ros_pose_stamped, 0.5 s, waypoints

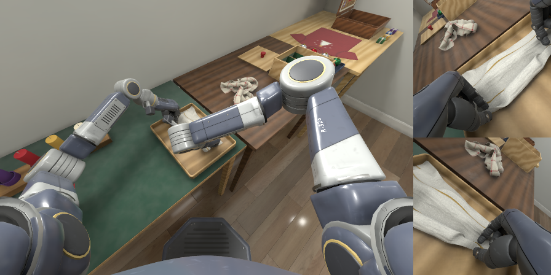R 442 12 21, 8 7 -99, 73 -68 1, 0, tips 15 38 125, 16 61 125, 7 44 75, -10 40 66, -22 39 60. L 564 148 21, -9 -6 -99, -55 84 0, 0, tips 16 -35 126, 16 -53 126, 6 -43 74, -10 -40 66, -21 -39 60. Base. Head 0 55. Camera 105 1 556, 57 0 -82, 0 -100 0
right_pose: {position: {x: 0.4420, y: 0.0117, z: 0.0211}, orientation: {x: -0.915, y: -0.400, z: -0.050, w: 0.017}}
right_gripper: {position: 0.0000}
right_thumb: {thumb_x: 0.0154, thumb_y: 0.0380, thumb_z: 0.1247}
right_index: {index_x: 0.0156, index_y: 0.0613, index_z: 0.1254}
right_middle: {middle_x: 0.0065, middle_y: 0.0435, middle_z: 0.0746}
right_ring: {ring_x: -0.0098, ring_y: 0.0400, ring_z: 0.0659}
right_little: {little_x: -0.0215, little_y: 0.0392, little_z: 0.0600}
left_pose: {position: {x: 0.5645, y: 0.1478, z: 0.0207}, orientation: {x: 0.286, y: -0.957, z: 0.017, w: 0.050}}
left_gripper: {position: 0.0000}
left_thumb: {thumb_x: 0.0155, thumb_y: -0.0353, thumb_z: 0.1255}
left_index: {index_x: 0.0165, index_y: -0.0533, index_z: 0.1261}
left_middle: {middle_x: 0.0057, middle_y: -0.0433, middle_z: 0.0740}
left_ring: {ring_x: -0.0097, ring_y: -0.0405, ring_z: 0.0659}
left_little: {little_x: -0.0215, little_y: -0.0391, little_z: 0.0599}
base: {forward: 0.0000, left: 0.0000, turn_left: 0.000}
head: {pan: 0.000, tilt: 0.959}

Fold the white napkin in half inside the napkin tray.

right_pose: {position: {x: 0.4414, y: 0.0114, z: 0.0179}, orientation: {x: -0.915, y: -0.401, z: -0.048, w: 0.018}}
right_gripper: {position: 0.0008}
right_thumb: {thumb_x: 0.0155, thumb_y: 0.0473, thumb_z: 0.1241}
right_index: {index_x: 0.0156, index_y: 0.0614, index_z: 0.1255}
right_middle: {middle_x: 0.0066, middle_y: 0.0436, middle_z: 0.0745}
right_ring: {ring_x: -0.0098, ring_y: 0.0400, ring_z: 0.0664}
right_little: {little_x: -0.0208, little_y: 0.0395, little_z: 0.0595}
left_pose: {position: {x: 0.5637, y: 0.1490, z: 0.0196}, orientation: {x: 0.286, y: -0.957, z: 0.016, w: 0.051}}
left_thumb: {thumb_x: 0.0175, thumb_y: -0.0608, thumb_z: 0.1157}
left_index: {index_x: 0.0214, index_y: -0.0286, index_z: 0.1159}
left_middle: {middle_x: 0.0060, middle_y: -0.0434, middle_z: 0.0699}
left_ring: {ring_x: -0.0097, ring_y: -0.0405, ring_z: 0.0617}
left_little: {little_x: -0.0204, little_y: -0.0401, little_z: 0.0558}
base: {forward: -0.0001, left: 0.0000, turn_left: 0.000}
